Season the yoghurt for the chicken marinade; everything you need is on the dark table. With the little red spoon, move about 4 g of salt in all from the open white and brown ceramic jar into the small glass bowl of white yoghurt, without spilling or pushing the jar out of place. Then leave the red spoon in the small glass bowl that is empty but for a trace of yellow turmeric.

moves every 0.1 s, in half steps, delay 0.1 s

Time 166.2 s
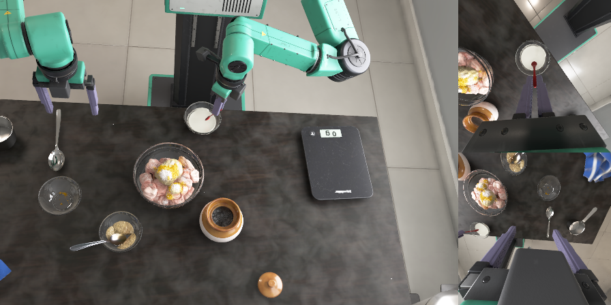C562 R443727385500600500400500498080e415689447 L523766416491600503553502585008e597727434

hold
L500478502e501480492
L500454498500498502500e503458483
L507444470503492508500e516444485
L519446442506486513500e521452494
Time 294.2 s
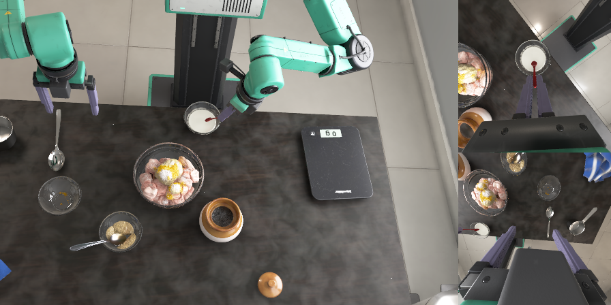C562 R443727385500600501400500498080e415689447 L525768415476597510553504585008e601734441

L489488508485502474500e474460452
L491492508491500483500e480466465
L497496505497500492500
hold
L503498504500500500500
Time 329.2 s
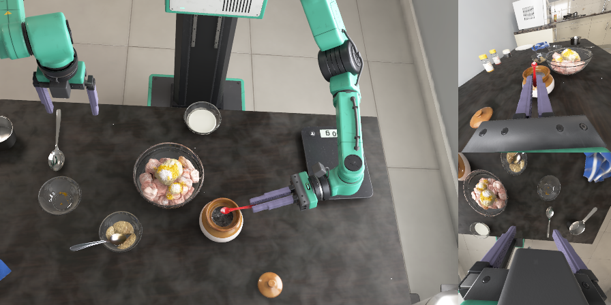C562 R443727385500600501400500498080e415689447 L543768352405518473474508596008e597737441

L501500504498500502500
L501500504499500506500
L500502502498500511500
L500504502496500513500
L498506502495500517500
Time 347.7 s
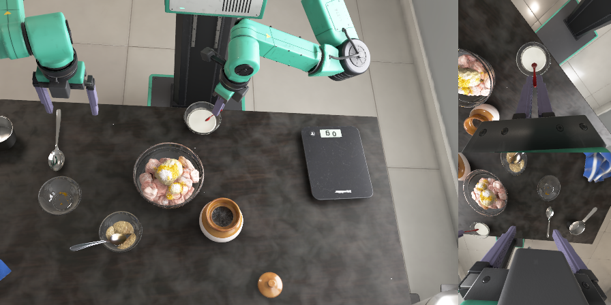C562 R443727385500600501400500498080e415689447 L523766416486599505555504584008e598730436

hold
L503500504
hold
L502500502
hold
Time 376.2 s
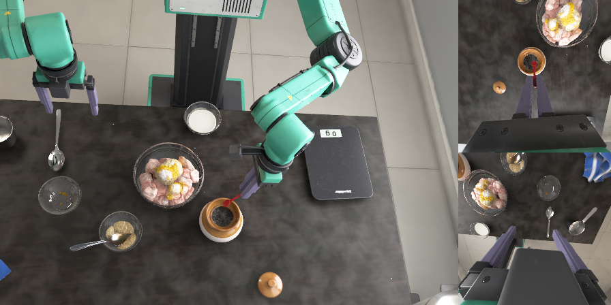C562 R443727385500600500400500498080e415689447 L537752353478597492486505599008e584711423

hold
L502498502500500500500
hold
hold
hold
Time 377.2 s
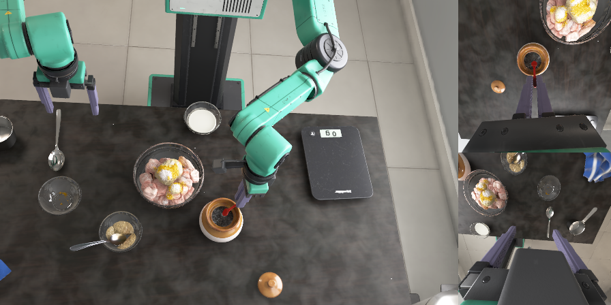C562 R443727385500600500400500498080e415689447 L535761352493600495487504599008e573711421

L483546505502508475500
L488536504
L494524501500502500500
L498514502498506511500
L503506504496512515500e544508495
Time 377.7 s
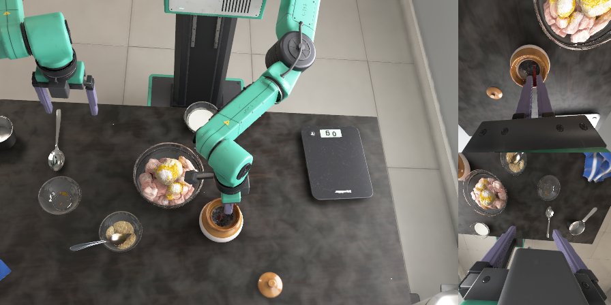C562 R443727385500600500400500498080e415689447 L530772352507600498494503600008e560712421

L505502503499514516500
L502504502499514518500
L502504500499514520500
L504506499500514524500
L506508499500512526500
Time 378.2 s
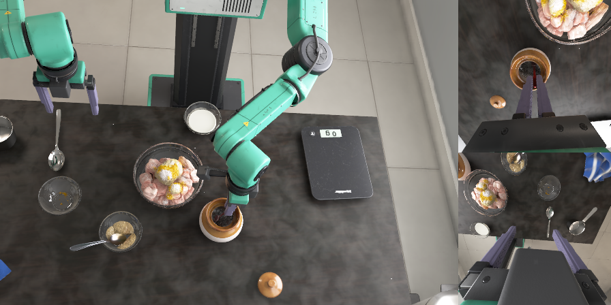C562 R443727385500600500400500498080e415689447 L530773351490599496506504600008e570714421

L506508499498512525500
L502506502499508520500
L500504502500504514500
L499500504500500510500
L499496506500500510500
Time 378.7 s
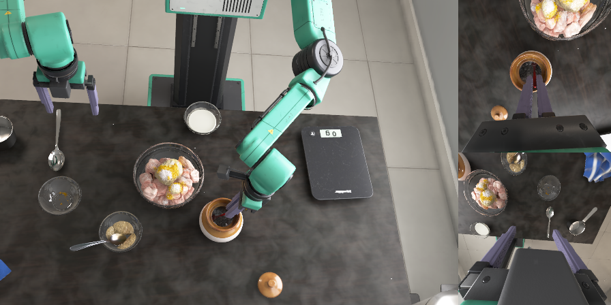C562 R443727385500600501400500498080e415689447 L531775351473596498513506599008e575717422

L501494506500500512500
L503492504502500514500
L501492504502500514500
L499494506500500512500
L499496506500500514500
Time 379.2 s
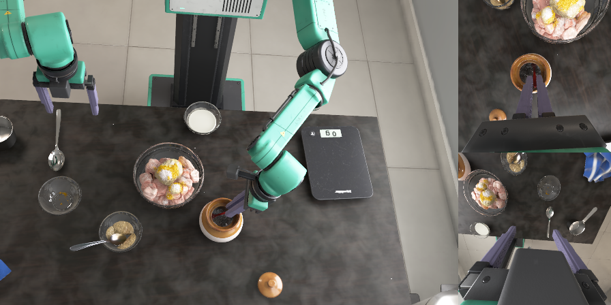C562 R443727385500600500400500498080e415689447 L531774351463593499512506599008e578718423

L501494506500500514500
L503492504500500512500
L505490503500500512500
L509490503500500510500
L511488502499500508500
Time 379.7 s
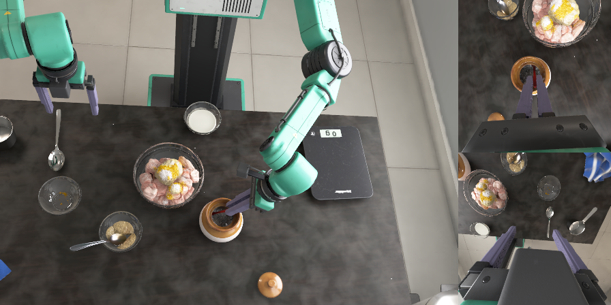C562 R443727385500600501400500498080e415689447 L531773352452588499511507599008e582720424

L514490500502498510500
L518494499501496516500
L518496499499494520500
L520498499499494520500
L518496501501492516500
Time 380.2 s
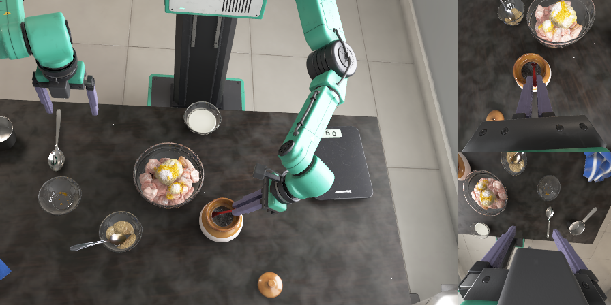C562 R443727385500600501400500498080e415689447 L535771351441581498507508599008e586721426

L517496503500490514500
L517494503500490512500
L517494503498490512500
L515494504497490519500
L513494506498490527500
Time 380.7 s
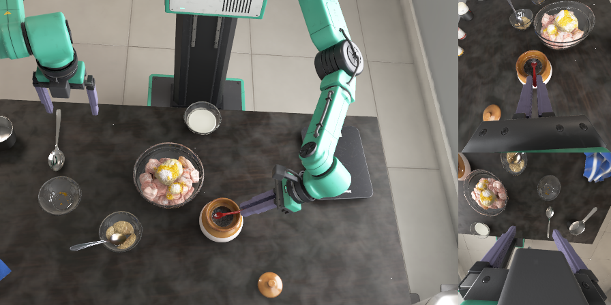C562 R443727385500600501400500498080e415689447 L539770350432572492497509600008e592724430

L513492506497490531500
L511492506495488531500
L510490509495488531500e523520527
L508490509495490529500
L508492509493492530500
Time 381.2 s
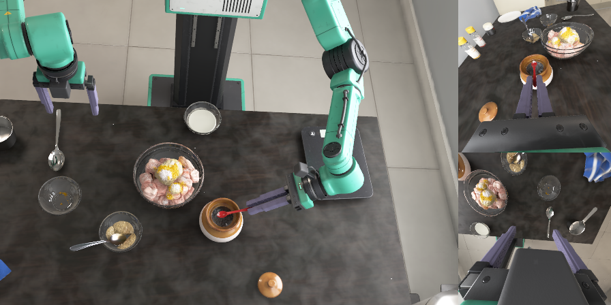C562 R443727385500600501400500498080e415689447 L542769351416551482484509598008e598730437

L507494507493492532500
L505498505493492532500
L503502506493494530500
L501502504495498519500
hold
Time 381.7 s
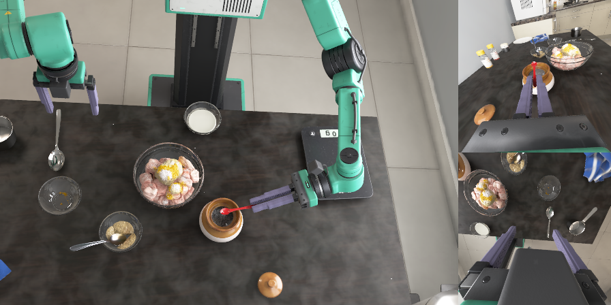C562 R443727385500600501400500498080e415689447 L544768353407523473474509596008e598737442

L499498504500500500500
L501496504
hold
hold
hold
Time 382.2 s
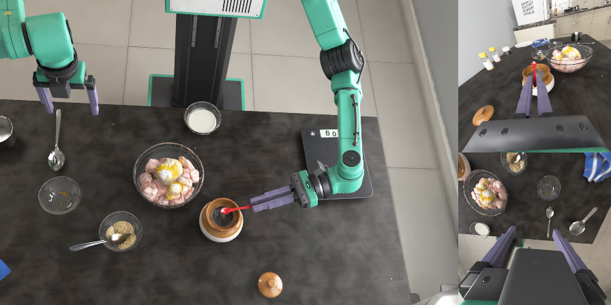C562 R443727385500600501400500498080e415689447 L544768353406522473474509596008e598737442

L498498502
hold
hold
hold
L500498502498500502500
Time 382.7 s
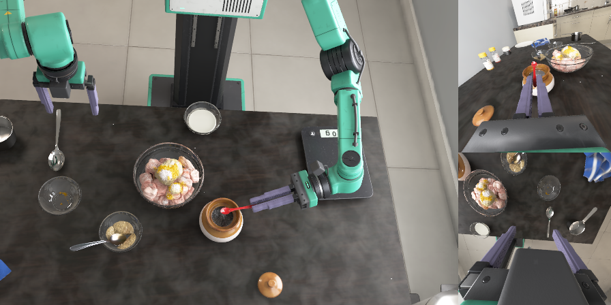C562 R443727385500600501400500498080e415689447 L544768353406522473474509596008e598737442

L498500502497500507500
L498502502498500511500
L500504502496500513500
L498504502495502517500
L497504505495502519500
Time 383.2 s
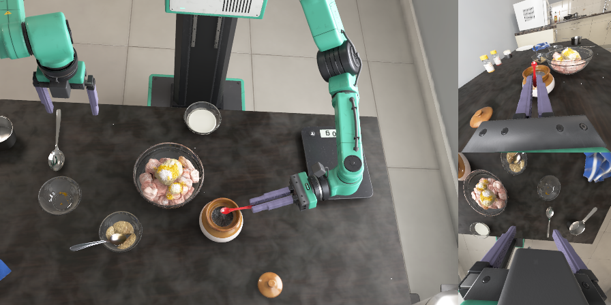C562 R443727385500600500400500498080e415689447 L543769353405515473474509596008e595738441

L495502517496506515500
L495498531499512506500
L495496543500516500500
L493496554499520496500
L492496558499522496500
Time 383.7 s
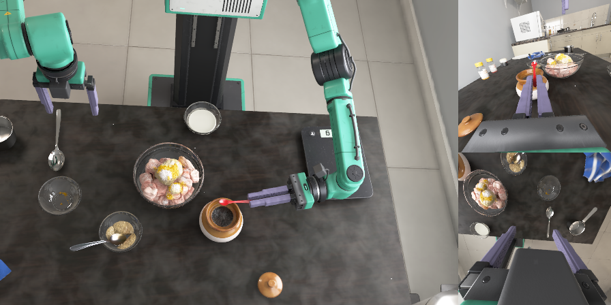C562 R443727385500600501400500498080e415689447 L542770358402505480480509598008e592738439

L491496556501522496500
L491498556501522496500
L489500555499522496500
L489502555499522496500
L489502557499522496500
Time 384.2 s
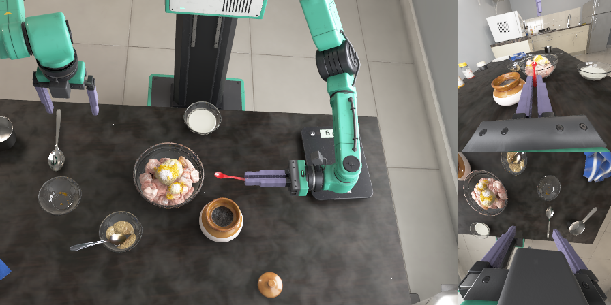C562 R443727385500600501400500498080e415689447 L540770372400509499500509600008e596740444

L489504555499522496500e507496503
L489504553499522496500e504496499
L489506553499522496500e502500502
L487508555499522494500
L487510555499522494500
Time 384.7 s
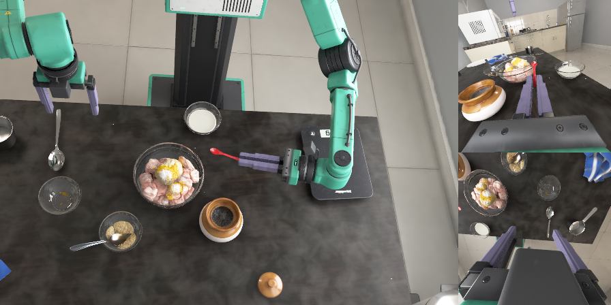C562 R443727385500600501400500498080e415689447 L536772388403514521522509597008e599741447

L487510553499522492500
L486510551497522492500
L487512553496520490500
L487512553494518487500
L489508553491514481500
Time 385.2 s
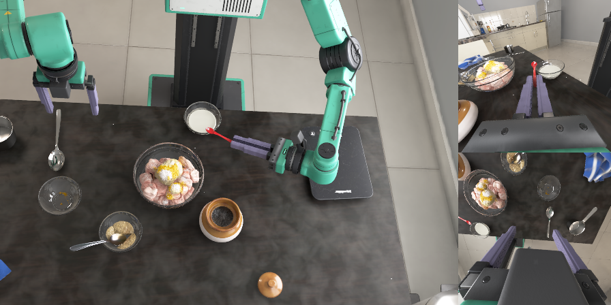C562 R443727385500600501400500498080e415689447 L533775400410521537540509591008e600742449

L490504546488510476500
L494500537485506472500
L496498525485502470500
L496494515483500468500
L497490509483500468500
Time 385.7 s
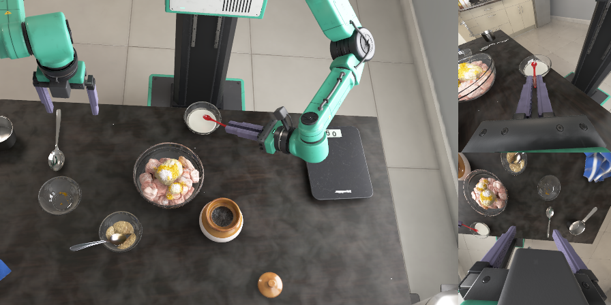C562 R443727385500600501400500498080e415689447 L531776411421546540549509587008e608739455

L497488505483500468500
L496488503483500468500
L495488505483500468500
L493486507483500468500
L491484508483500468500
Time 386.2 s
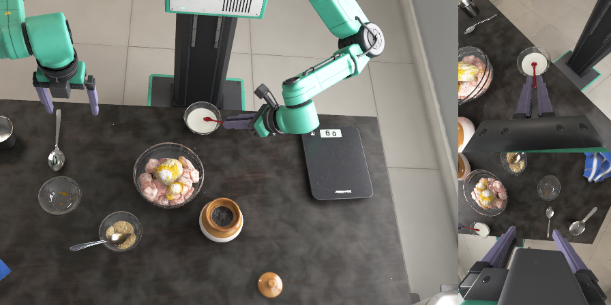C562 R443727385500600501400500498080e415689447 L529773412439573530552508585008e611734454

L489482508483500468500
L489482508482500466500
L489484508482500466500
L485484509483500468500
L486484511483500468500
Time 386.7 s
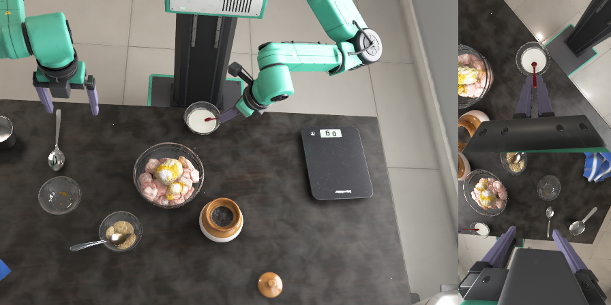C562 R443727385500600501400500498080e415689447 L526769414467593514554506584008e605732444

L486486511483500468500
L488488510485500474500e460486458
L491492508491500481500e472482468
L497496505496500490500e485488482
hold
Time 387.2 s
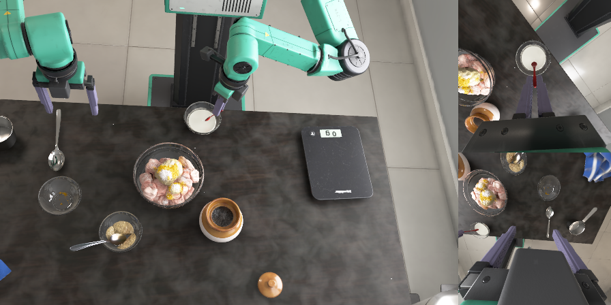C562 R443727385500600501400500498080e415689447 L523766416489599502555504583008e597730436

hold
hold
hold
hold
L502500502
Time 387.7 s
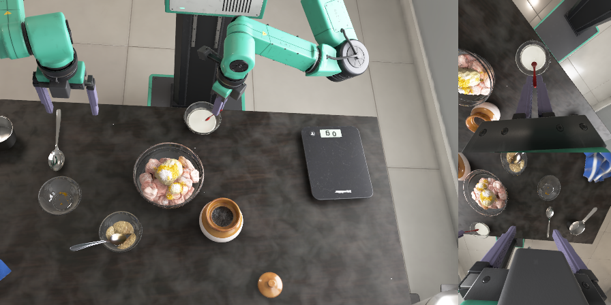C562 R443727385500600501400500498080e415689447 L523766416490600502555504583008e597729435

hold
hold
L502498502
hold
R505500503500502500460 L502496502
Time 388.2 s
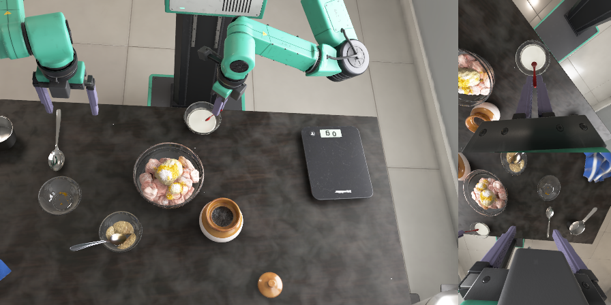C562 R443727385500600501400500498080e415689447 L523766416490599502555504583008e597729435

R515506508502514498460 L504490501503500506500e514486502
R531514515505528495460 L506480501507498515500e530476507
R550524522507546491466 L506472497510496525500e539480518
R565532528508560488500 L503470493515496532500
R572534528510566486500 L496478487516494534500
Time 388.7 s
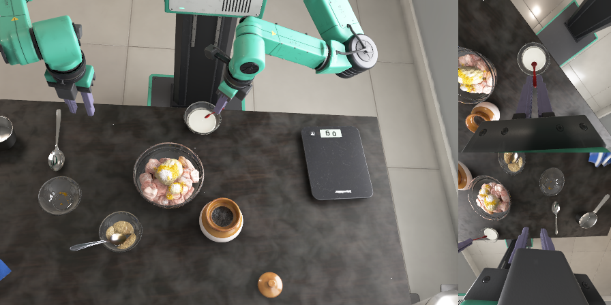C562 R449730388504600503402504519022e415691447 L523763415480598506553505584008e602726437

R572534529510566486500 L487488482516490534500
R570536529510566486500 L483494481516488534500
R570536529510568486500 L483496483514488534500e508524525
R570534529511568484500 L483500483512490535500
R570534529510568484500e492508512 L479506483512490535500
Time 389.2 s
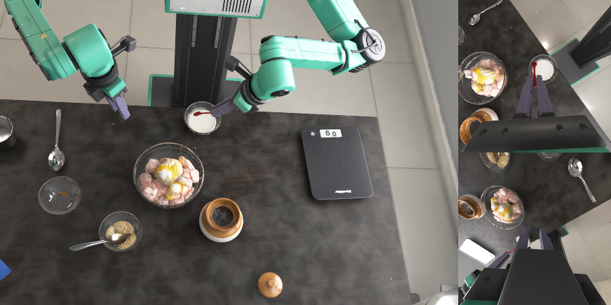C562 R468740394518598505432509573022e414695448 L520759411450585517544508590008e608729444

R572534530510566486500 L477510482512488535500
R570534529510566486500 L475512482512488535500
R570536529510566484500 L473514482510488535500
R567538527510564484500 L471514483510488533500
R561542522508552488500 L475512486507490527500
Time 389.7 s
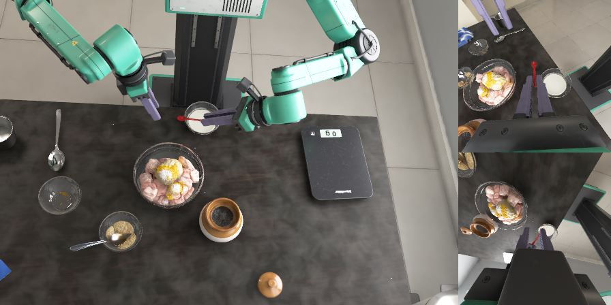C562 R489751402532595497495505600022e413698449 L512763405422560519531509595008e607737450

R551544514505538491500 L482510491503494520500
R538538508503526493500 L491504497502496510500
R526528508501518496500 L496500501
R513514506
hold
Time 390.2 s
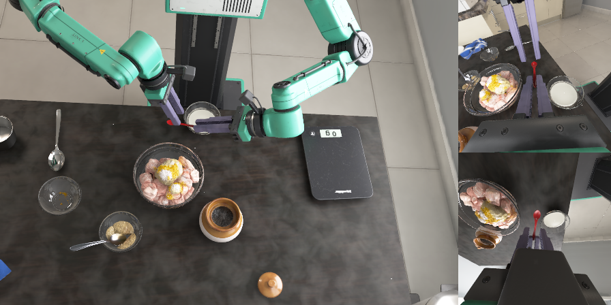C562 R499760405536593491523500597022e415700446 L509764403415549517525510596008e606739452

hold
hold
hold
hold
R500498502
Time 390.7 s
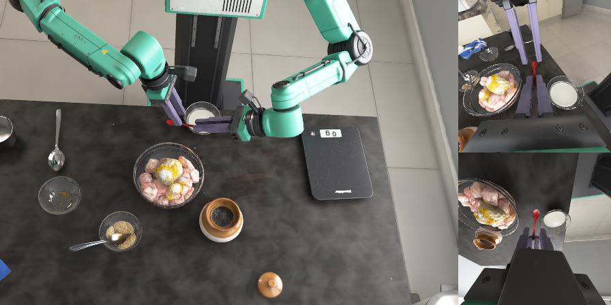C562 R499761405536593491524500597022e415700445 L509764403415549518525509596008e606739452

hold
hold
R506512501
R510526500
R510530500
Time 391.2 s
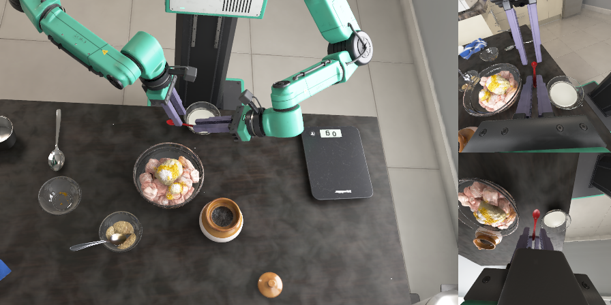C562 R500763405536593491523500597022e416701444 L509764403415549518525510596008e606739452

R510526500
R508518501
R506510501e503496493
R502506502
hold
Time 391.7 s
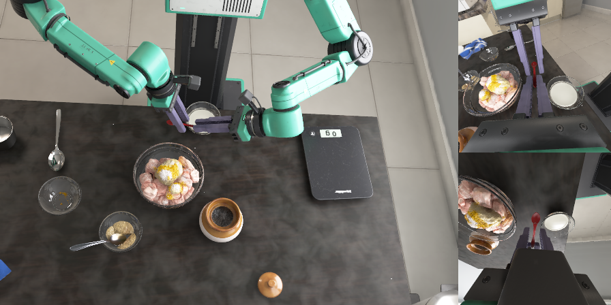C562 R502769405536593491523500597022e417702442 L509764403415549518525509596008e606739452

hold
R500498502
R500498502500500500478
hold
R500500500
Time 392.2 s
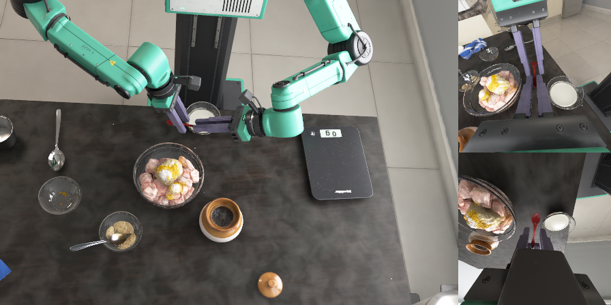C562 R502769405536593491523500597022e417702442 L509764403415549518525509596008e606739452

hold
hold
hold
L500498502500500502526
hold
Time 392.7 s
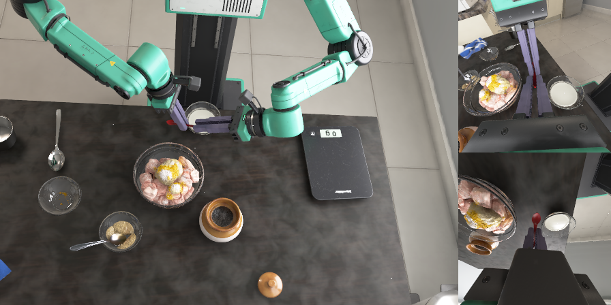C562 R502769404536593491524500597004e417702442 L509765403415549517525509596008e606739452

hold
hold
hold
hold
hold
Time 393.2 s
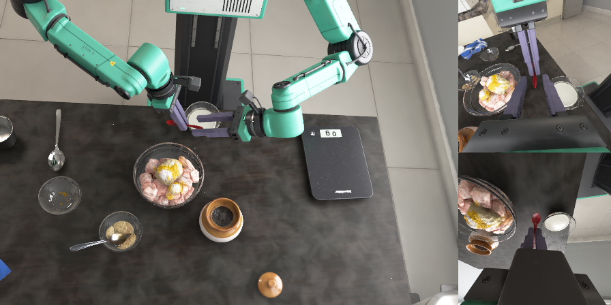C562 R502769404536593491523500597004e417702442 L509764403414549517525509596034e606739452

hold
L508494501
L524484498
R490496502500502498500 L544474495
R472492501500504498500 L560462492
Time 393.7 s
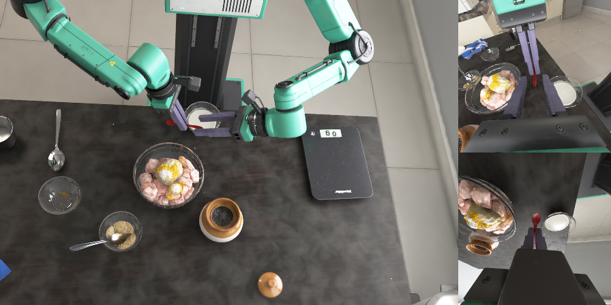C562 R502769404536593491523500597004e417702442 L511763403414549517525509596034e607739452

R450486494499508494500 L567452491
R428482484499512492500 L565444491500502500500
R414482474496516490500 L563442491
R412482468496518490500 L566442493
R415484464496518490500 L560448494
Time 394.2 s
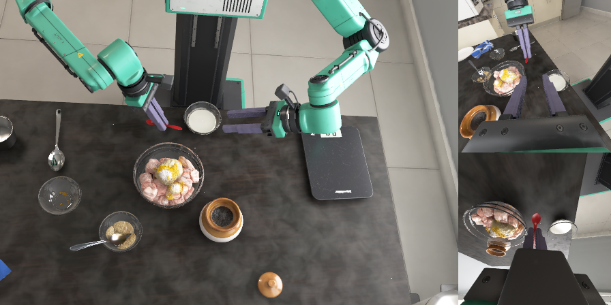C562 R487765401541590486532500595004e409702457 L528750399414549517525510596034e614731455

R418490457494518489500 L546460496
R421496450494518489500 L528474497
R422498444494518489500
R423500442494518491500
R424502444492520491500
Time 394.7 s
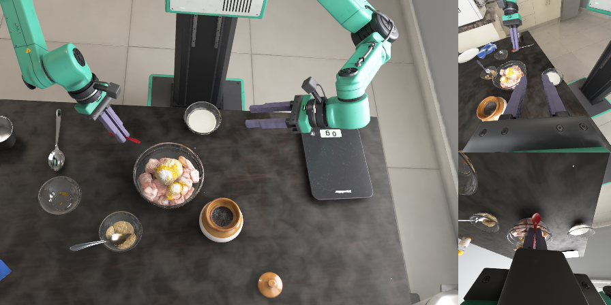C562 R465763389547585475548500588004e406702468 L539742398414549518525510596034e617727455

R429504439492520491500
R436510432492520491500 L503498504
R441514427492520491500
R443518424491520493500
R450522431491518493500
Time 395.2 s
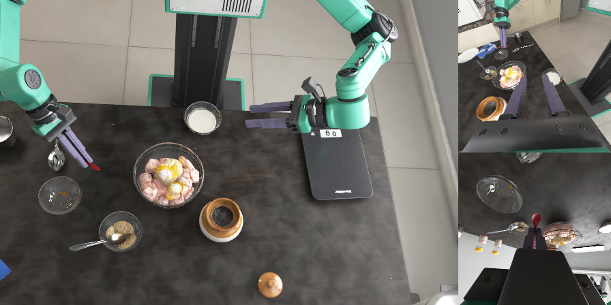C562 R445766371549578462562499578004e407704464 L539742398414549518525510596034e617727455

R464530445493516495500e514512463
R477530459495514497500
R487524470495510497500
R493516483496506499500
R499506494
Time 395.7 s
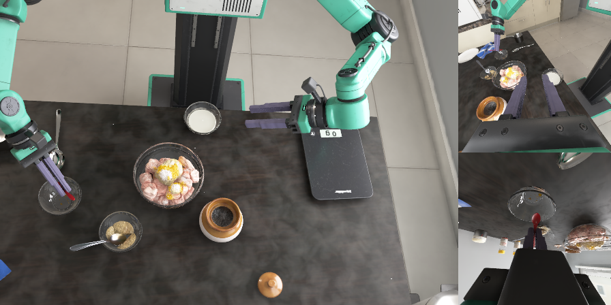C562 R435773357547574452572500569004e410708456 L539742398414549518525509596034e617726456

hold
hold
hold
hold
hold
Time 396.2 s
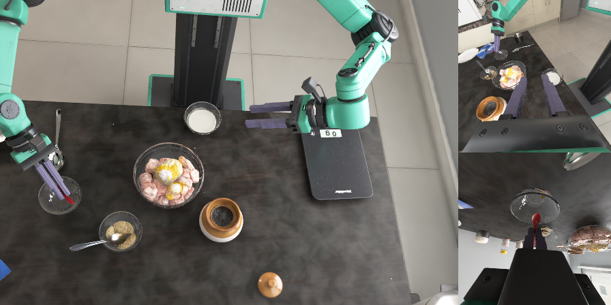C562 R435774356546573450573501569004e410708455 L539742398414549518525509596034e617726456

hold
R502496502
hold
hold
hold
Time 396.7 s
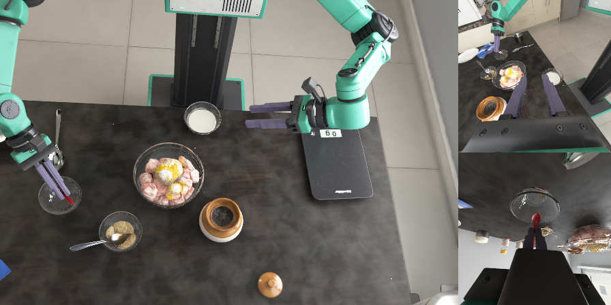C562 R435774356546573450573501569004e410708455 L539742398414549518525509596034e617726456

R502518498
R503536493
R503540493
R500536498
R500528502
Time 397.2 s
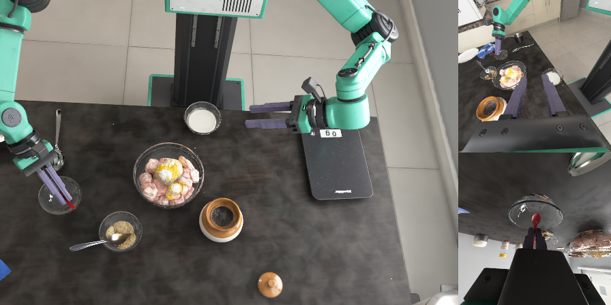C562 R436780354547573451573500569004e412711453 L539742398414549518525509596034e617726455

R501520504
R500514502
R500510502
hold
hold
